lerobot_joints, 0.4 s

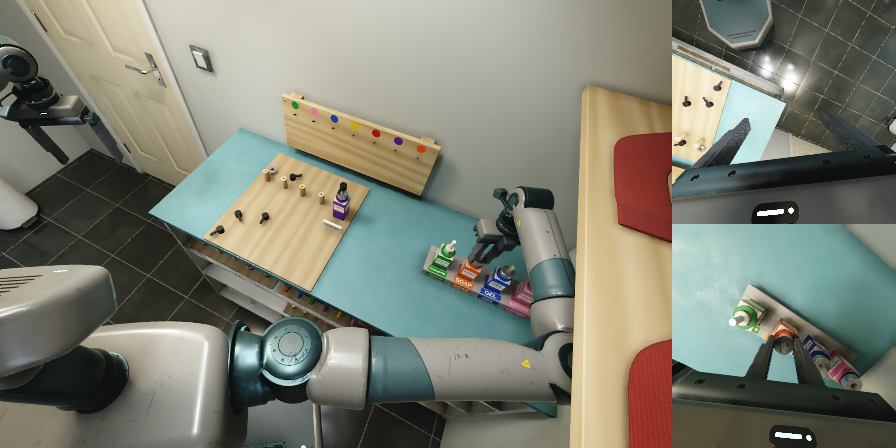R joints 79 103 -77 90 -88 92 -4, 334 -770 132, 0 0 -100, -15 -99 0, 35. L joints 118 41 -103 86 -70 97 -136, 640 289 307, 0 0 -100, 0 100 0, 128. Torso joints 705. Base. Camera -26 -279 894, 56 -9 -82, -11 -99 4
{"right_j1.pos": 79.0, "right_j2.pos": 102.6, "right_j3.pos": -77.2, "right_j4.pos": 89.9, "right_j5.pos": -87.6, "right_j6.pos": 92.1, "right_j7.pos": -4.0, "right_grip.pos": 27, "left_j1.pos": 117.7, "left_j2.pos": 41.5, "left_j3.pos": -102.6, "left_j4.pos": 86.5, "left_j5.pos": -69.9, "left_j6.pos": 97.2, "left_j7.pos": -135.9, "left_grip.pos": 100, "t1.pos": 705.2, "forward.pos": 0.0, "left.pos": 0.0, "turn_left.pos": 0.0}

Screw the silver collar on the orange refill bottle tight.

{"right_j1.pos": 78.3, "right_j2.pos": 102.7, "right_j3.pos": -76.8, "right_j4.pos": 89.8, "right_j5.pos": -87.2, "right_j6.pos": 91.7, "right_j7.pos": 58.0, "right_grip.pos": 22, "left_j1.pos": 117.7, "left_j2.pos": 41.4, "left_j3.pos": -102.6, "left_j4.pos": 86.5, "left_j5.pos": -69.9, "left_j6.pos": 97.3, "left_j7.pos": -135.9, "left_grip.pos": 100, "t1.pos": 705.0, "forward.pos": 0.0, "left.pos": -0.1, "turn_left.pos": 0.0}
